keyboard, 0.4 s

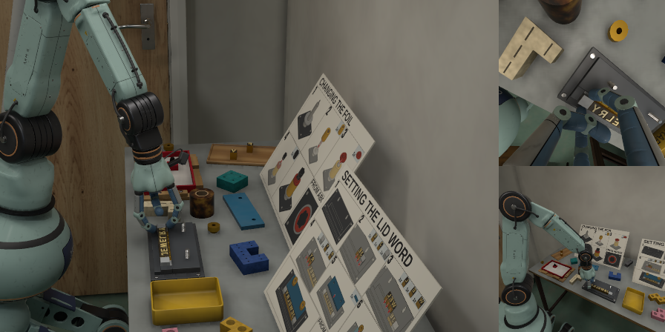R -180 860 1563, 13 99 1, 26 -2 -97, 31, tips 0 28 102, 18 10 148, -19 10 149. Base. Camera 901, 1 42 91, 100 -1 0

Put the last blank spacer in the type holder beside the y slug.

> x5 middle 1 -1 -2
